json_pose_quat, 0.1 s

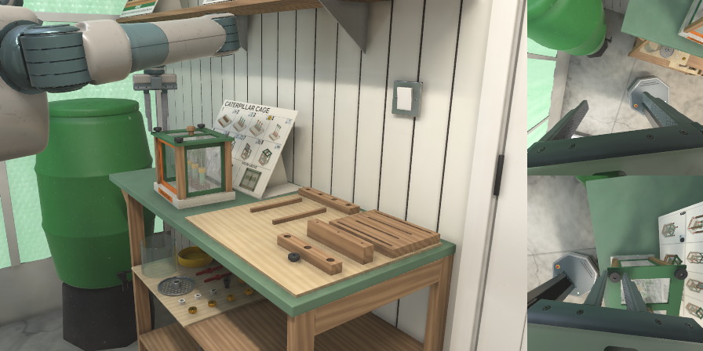R 599 33 213, 0 0 -100, 78 -63 0, 35. L 397 420 338, 0 0 -100, 0 -100 0, 128. Base. Camera -484 -1012 456, 83 50 -26, 52 -86 0
{"right": {"position": [0.599, 0.033, 0.213], "rotation": [0.001, 0.903, 0.430, -0.002], "gripper": 0.035}, "left": {"position": [0.397, 0.420, 0.338], "rotation": [0.000, 1.000, 0.000, -0.001], "gripper": 0.128}, "base": [0.000, 0.000, 0.000]}

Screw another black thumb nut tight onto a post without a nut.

{"right": {"position": [0.598, 0.033, 0.212], "rotation": [0.001, 0.892, 0.452, -0.002]}}
